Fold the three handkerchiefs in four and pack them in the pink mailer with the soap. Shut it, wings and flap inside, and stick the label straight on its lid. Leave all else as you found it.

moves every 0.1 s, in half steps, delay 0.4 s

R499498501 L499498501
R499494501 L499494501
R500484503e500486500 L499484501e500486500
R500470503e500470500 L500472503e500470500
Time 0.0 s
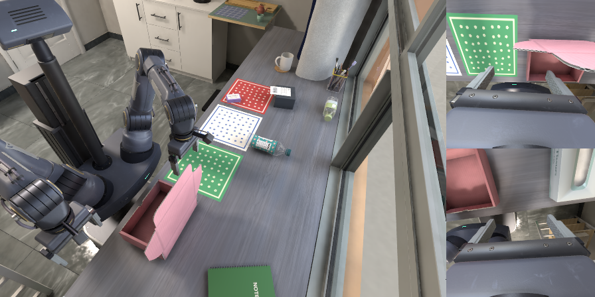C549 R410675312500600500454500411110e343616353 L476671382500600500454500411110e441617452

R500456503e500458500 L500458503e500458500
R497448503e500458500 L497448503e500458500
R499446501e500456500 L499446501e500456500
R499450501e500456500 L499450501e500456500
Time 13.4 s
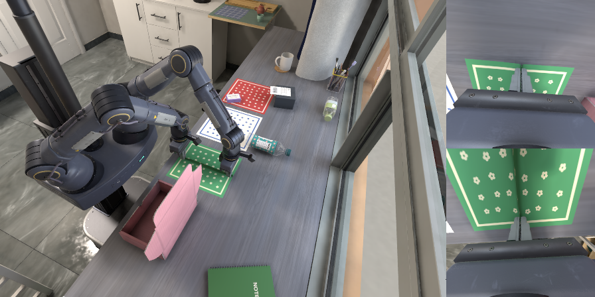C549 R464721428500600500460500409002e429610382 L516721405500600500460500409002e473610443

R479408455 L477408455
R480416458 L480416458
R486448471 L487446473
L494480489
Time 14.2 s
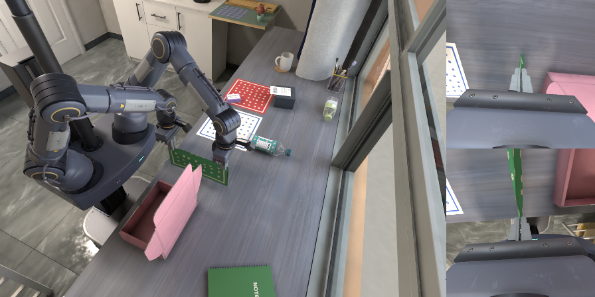C549 R457689413500600500460500408002e410592365 L509689390500600500460500409002e461598443

hold
hold
R497500501
hold
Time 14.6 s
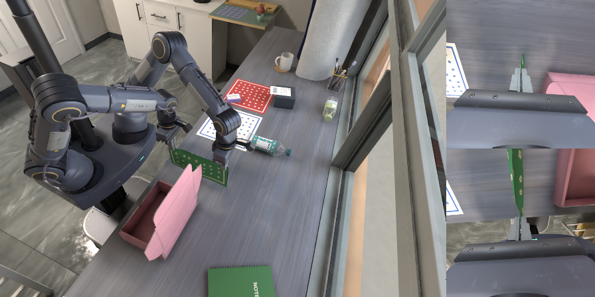C549 R457689413500600500460500409002e410592365 L509689390500600500459500409002e461598443

hold
hold
R499502502e508506497 L499502502
R504516512497500501500 L502514511497500501500
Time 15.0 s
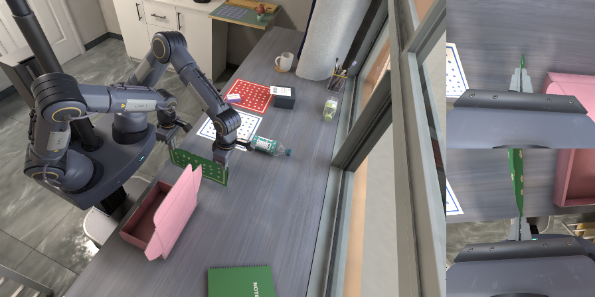C549 R457689413500600500460500409002e410592365 L510689390500600500459500409002e461598443

R508530523495500502500 L508530524495498502500
R513540533493498502500 L512538535494498504500
R513540537493500502500 L513540537494500504500
R515542540495500502500 L515542540495500502500
R516542543496500500500 L516542543493500502500
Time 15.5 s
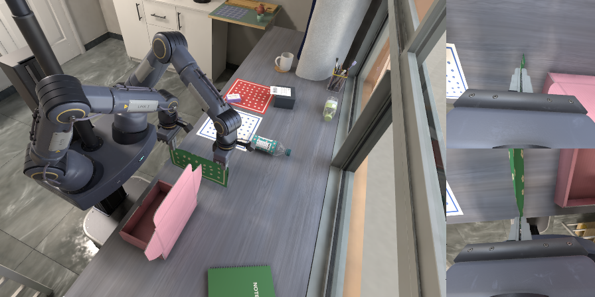C549 R458691414499600499459499409002e411593366 L510691391500600499459499409002e462598443

R518542543496500500500 L517542545495500502500
R518540543495500502500 L518540543495500502500
R516542543495500502500 L516540543495500502500
R516542543496500500500 L516540543495500502500
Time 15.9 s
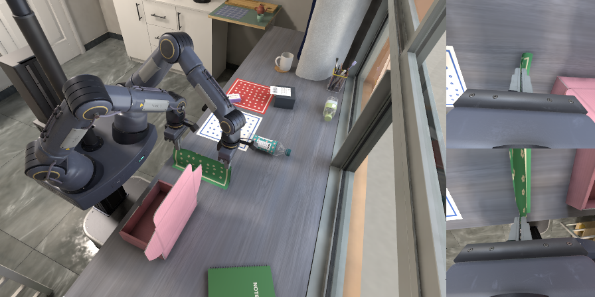C549 R462701423497600494460493409002e420599375 L514701400497600495460494408002e466600448

R516540541496500500500 L516540541496500500500
R515536538496500500500 L515538540496500500500
R514532536500500500500 L514532536498500499500
R512528535 L513528533503500499500
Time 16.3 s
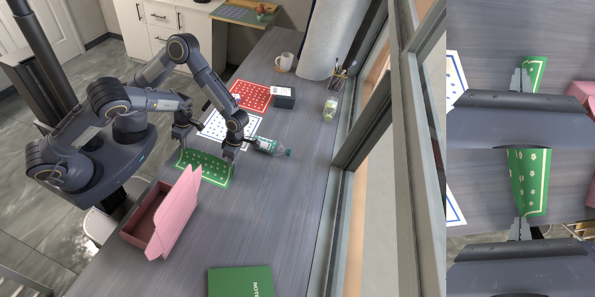C549 R466710432495599490460489409002e427607386 L518710409495599490460489409002e470604453

R511526532505500498500 L512526530505500498500
R509524527 L510524530
R506514517 L505514519503500499500
hold
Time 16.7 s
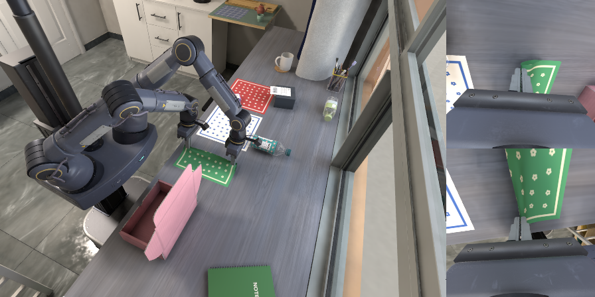C549 R469718441495599488460487409002e431616395 L521718417495599488460487409002e475608458

hold
R496500499
hold
hold
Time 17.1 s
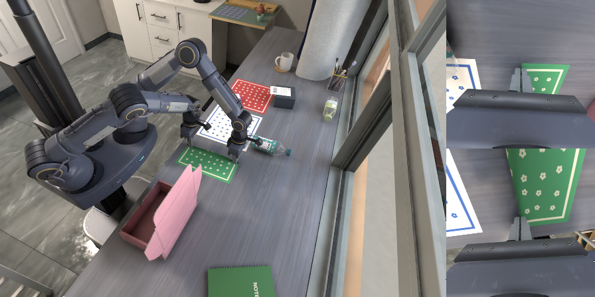C549 R471722445495599490460489409002e433621400 L523722422495599490460489409002e477610458

hold
R497500497
hold
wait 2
R498498499501500498514 L498498499500500500514
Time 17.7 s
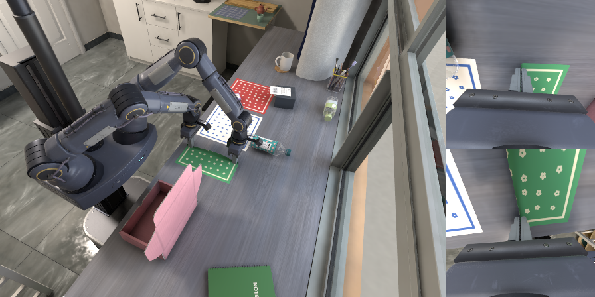C549 R471722446496599490460489409002e433621400 L523722422495599491460490409002e477610458

hold
hold
hold
hold
hold
